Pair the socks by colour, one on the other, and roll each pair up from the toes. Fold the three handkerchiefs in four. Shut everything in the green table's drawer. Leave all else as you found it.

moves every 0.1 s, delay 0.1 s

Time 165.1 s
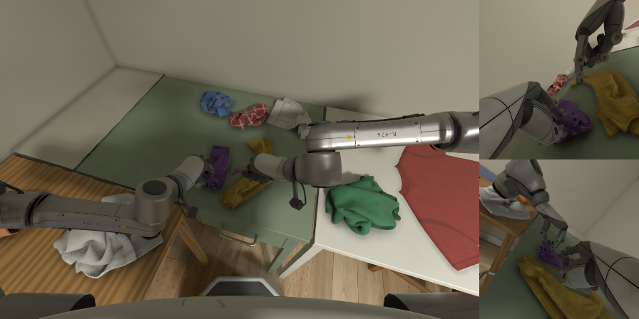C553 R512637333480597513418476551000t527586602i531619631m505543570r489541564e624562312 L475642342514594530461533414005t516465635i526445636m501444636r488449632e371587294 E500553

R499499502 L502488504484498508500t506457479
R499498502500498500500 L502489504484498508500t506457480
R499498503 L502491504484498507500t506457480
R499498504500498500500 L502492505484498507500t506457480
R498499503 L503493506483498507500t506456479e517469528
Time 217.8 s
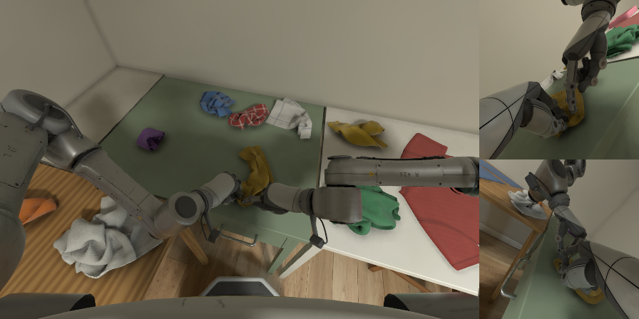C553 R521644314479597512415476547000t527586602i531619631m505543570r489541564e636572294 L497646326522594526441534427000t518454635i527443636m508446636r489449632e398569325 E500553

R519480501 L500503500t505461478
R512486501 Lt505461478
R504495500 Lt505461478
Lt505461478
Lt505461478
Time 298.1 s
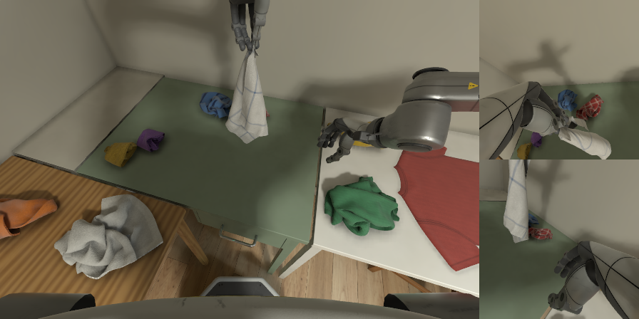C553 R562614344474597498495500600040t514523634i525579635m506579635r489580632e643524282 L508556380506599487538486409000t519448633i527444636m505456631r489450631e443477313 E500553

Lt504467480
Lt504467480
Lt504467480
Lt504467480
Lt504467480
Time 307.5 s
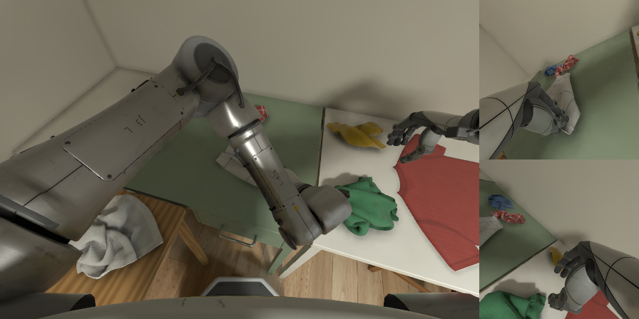C553 R602601335491600500503500600040t514523634i525579635m506579635r489580632e650517242 L530643329490598518545521413000t519447633i527443637m505455631r488448632e482549329 E500553

L500502498t496525503i499486500m501476505r500478501e496512501
L500501497t495528503i500488500m501475506r500487500e495514501
L500500496t496524502i499492500m502479504r500495499e497513500
L501499495t499506500m501493501e497511500
L501497495t500499500i499499499m500499500e497510500
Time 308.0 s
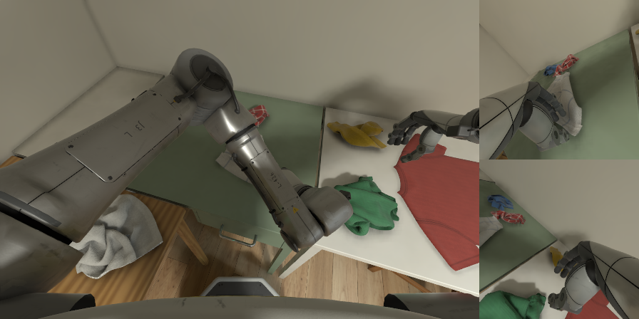C553 R602600335491600500503500600040t514523634i525579635m506579635r489580632e650517242 L531643328490598518546521413032t514475634i526428636m507425636r488427631e480555330 E500553

L501491495499501499500t501496500m499503499e490509503
L501480497497504498500e486499506
L500474498495505497500m500501500
L499473498494506497500
L496476500494507497500
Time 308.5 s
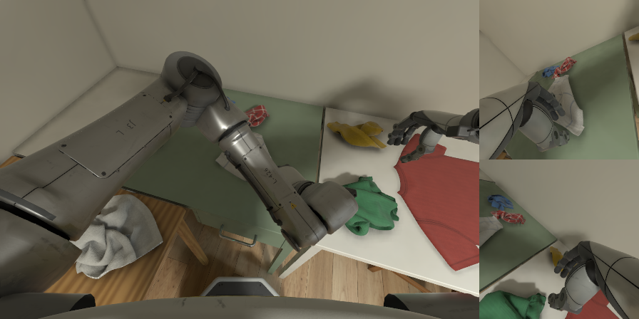C553 R602600335491600500503500600040t514523634i525579635m506579635r489580632e650517242 L532635326494599513541515410028t515471634i525428635m506427635r488427631e473553333 E500553

L491478504495509498500
L482480509496510499500e466486510
L472481514497510499500e456486511
L463483518496510499500
L458484521496510499500
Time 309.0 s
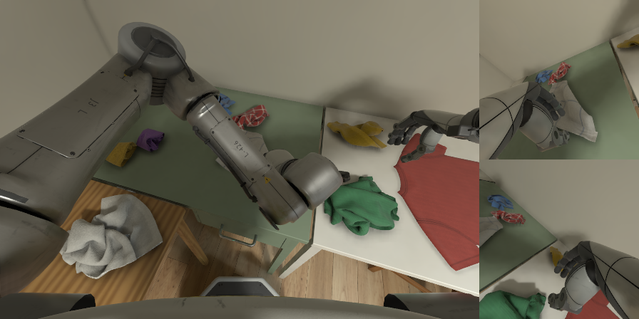C553 R602600335491600500503500600040t514523634i525579635m506579635r489580632e650517242 L523623331499600506525506403028t515471634i525428635m507427635r488427631e452543338 E500553

L456487521497510499500
L457491521497511500500e438481497
L459494520497510500500e442483493
L463497518499509500500e448489491
L464500517500508500500e453495488
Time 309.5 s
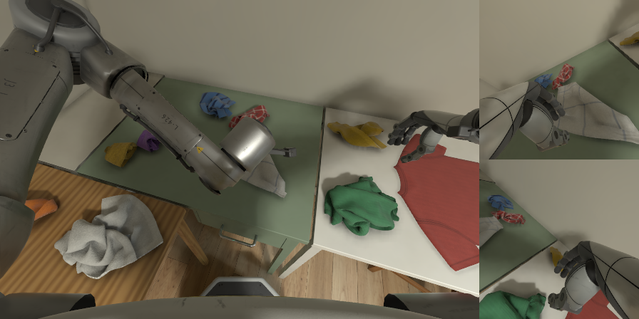C553 R602600335491600500503500600040t514523634i525579635m506579635r489580632e650517242 L502619342500600500507500400028t515471634i525428635m507427635r488427631e421535336 E500553

L465500518500507500500e456496486
L464500518500507500500e455495484
L464500518500508499500e457495481
L464502518500508499500e460494480
L464502519500508500500e462497479
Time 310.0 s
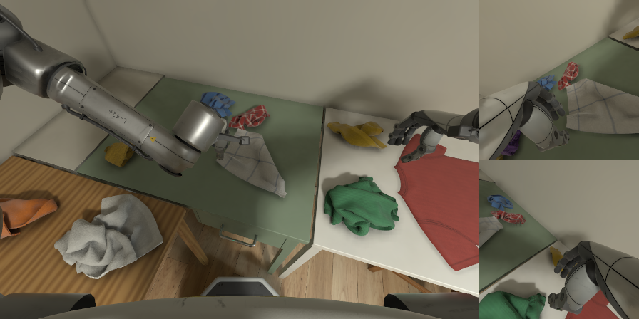C553 R602600335491600500503500600040t514523634i525579635m506579635r489580632e651517242 L483619352500600500492500400028t515471634i525428635m507427635r488427631e397531327 E500553

L464502519500508500500e464498478
L464505519500507500500e469499479
L471504516501506500500e476499483
L484501508e488500491
Le497499498
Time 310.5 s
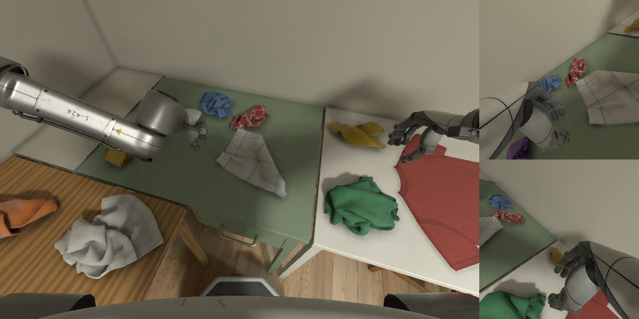C553 R603600335491600500503500600040t514523634i525579635m506579635r489580632e651517242 L467621362500600500479500402028t515471634i525428635m507427635r488427631e383530317 E500553

hold
hold
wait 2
L499500499
hold
hold
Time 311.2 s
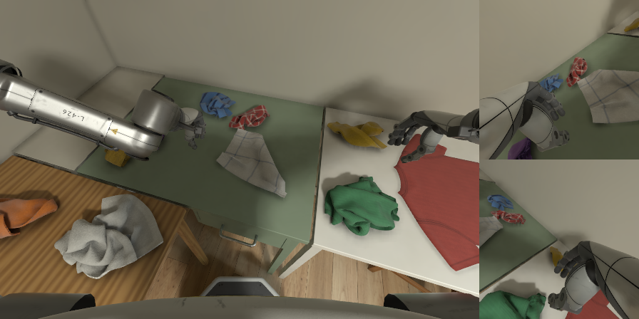C553 R603600335491600500503500600040t514523634i525579635m506579635r489580632e651517242 L467621362500600500479500402028t515471634i525428635m507427635r488427631e383531317 E500553

hold
R483502511500497499500t500502500i500497500m500497500r500496500 L502500499500505500500t500499500r500501500
R466506522500494499500t501504500i500495500m500495500r500494500 L504500500500510500500t500494499i499503500m500502500
R458508528500493499500i500495500m500495500r500494500 L504501501500512499500t500498500i500501500m500501500
R459508527500493499500t501504500i500496500m500496500e490501557 L504501501500512499500t500494498i500503499m500502499
R460508525501492498500 L504500500500512500500t500502500i500499500m500501500
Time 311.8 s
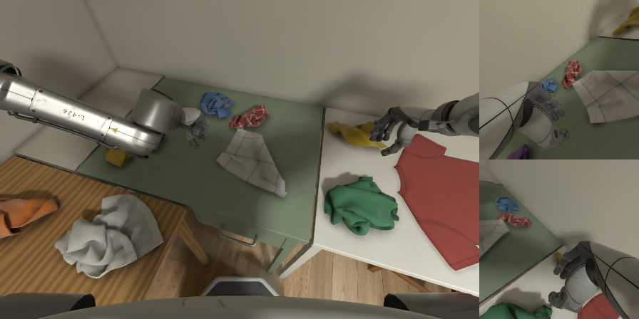C553 R590603344492600499495501600031t515527634i525574635m506574635r489573632e649518263 L468622362500600500466500406023t516468634i525429635m507428635r488428631e383530317 E500553

R461507524501492498500t500507499i500496499m500498499 L504500499500511500500m500500501
R461509523501493499500t500499500i500499500m500499500 L505500499500511499500t499504501
R461509524501493499500t499500500i500499500 L505501500500512499500m500499500
R462509523501492499500t500509498i499495499m500497499 L505502501500512500500
R463508522501492499500t500500501i500501500m501500500 L505502501500512500500
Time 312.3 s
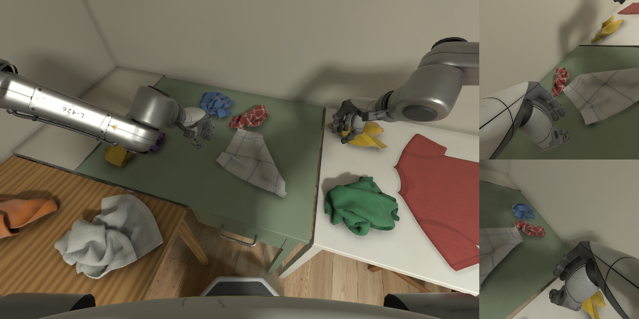C553 R569608357495600498481501598025t515530634i525570635m506571635r489572632e639521289 L471623362500600500446500416026t515470634i525428635m507428636r488428631e383529317 E500553

R464509521501493499500m500501501e476506540 L505501500500512500500e505494503
R464509520501493499500t499495501m500502501 L505501500500511500500e506494504
R463509520501494499500 L505502500500511499500e506495504
R463509520501494500500 L505502500500512499500e509496505
R462509521501494500500 L506502500500512500500
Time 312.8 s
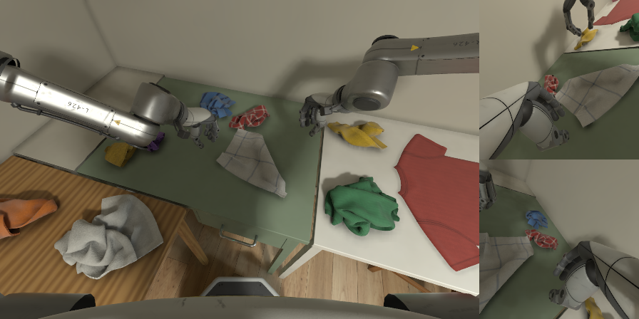C553 R550614369497600498469501595026t515530634i525572635m506572636r489572632e626525308 L474624363500600500429500429026t515470634i525428635m507428635r488428631e386527318 E500553

R462509521501495500500 L506502500500511500500
R462510520501495499500 L506502500500508500500
R463510519501495499500 L506503500500506500500
R464510519501494500500 L506503500500505500500
R465510518501494500500 L506504500500505500500
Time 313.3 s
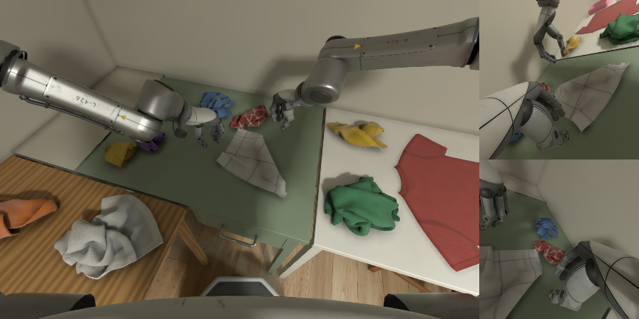C553 R530619380499600498459501591026t515529634i525572635m506572636r489572632e609531323 L478626363500600500419500442026t515470634i525428635m507428635r488428631e391525321 E500553

R468510516501495500500 L506504500500505500500
R471511515501495500500 L506504500500505500500
R474512513502495500500 L507504500500505500500
R477513511502495500500 L507505500500505500500
R480514509501496500500 L507506500500505500500
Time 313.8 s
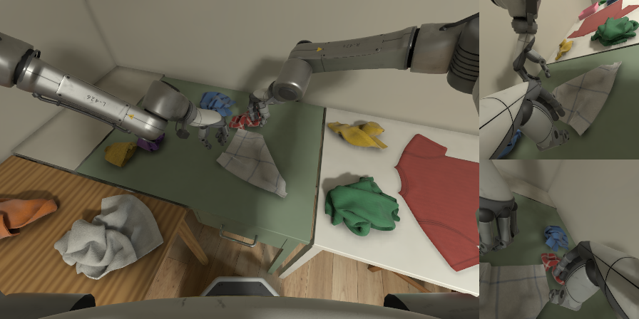C553 R514626389500600499450501587026t515529634i525572635m506572636r489572632e595538331 L481629364500600499413500450026t515470634i525428635m507428635r488428631e395526324 E500553

R483516508 L507506500500505500500
R485518506501498500500 L507506500500505500500
R486518504 L507506500501505500500
R487519503500499500500 L508506500501505500500
R490519501500499500500 L507506500500504500500
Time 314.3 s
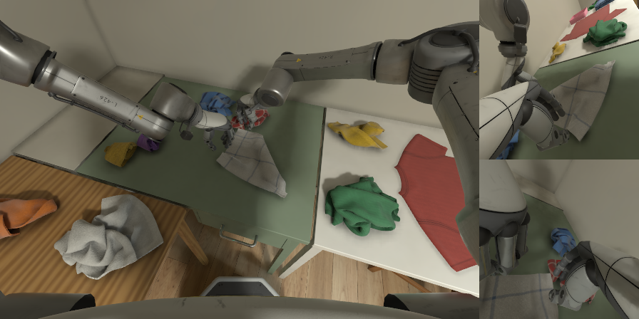C553 R505635393500600500446501584026t515529634i525572635m506572636r489572632e586547334 L485632365500600500409500458026t515470634i525428635m507428635r488428631e400528326 E500553

R495512500 L504503500
L502500500500501500500
hold
hold
hold
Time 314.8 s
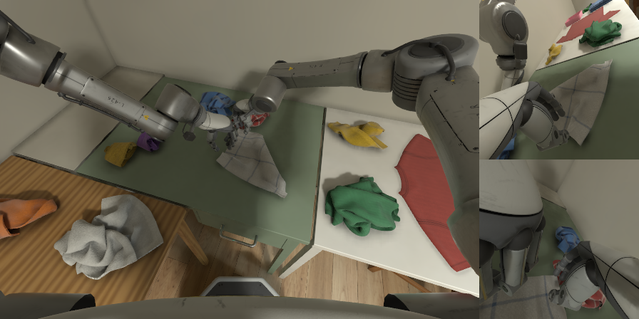C553 R503640394501600500446501584026t515529634i525572635m506572636r489572632e584549335 L486634365500600500408500461026t515470634i525428635m507428635r488428631e401528327 E500553

hold
hold
R501499498e499500500 L501499499
Re499500500
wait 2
R500503499
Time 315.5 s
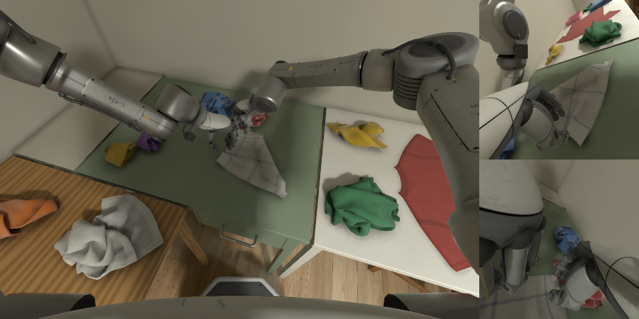C553 R503640394500600500446501584026t515529634i525572635m506572636r489572632e584549335 L487634365500600500408500461026t515470634i525428635m507428635r488428631e401528327 E500553

R500506499
R500509499
R500511499
R500512499
R500511499
